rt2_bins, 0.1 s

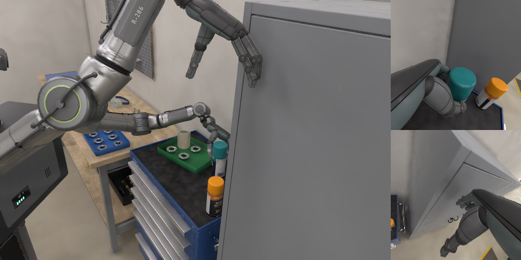R 710 14 695, 0 0 -100, 100 0 0, 114, tips 18 -13 147, 25 124 148, 5 125 149, -15 125 145, -33 123 122. L 700 468 175, 1 -72 -70, -100 -1 -1, 59, tips 17 -16 148, 25 -93 149, 4 -94 149, -15 -87 144, -32 -106 130. Camera 755 -586 883, -14 86 -48, 98 18 3

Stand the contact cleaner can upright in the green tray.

0 128 128 128 128 128 128 0 128 128 128 128 128 128 128 128 128 128 128 128 128 128 128 115 143 128 128 128 128 155 128 128 128 128 128 128 128 128 128 128 128 128 128 128 128
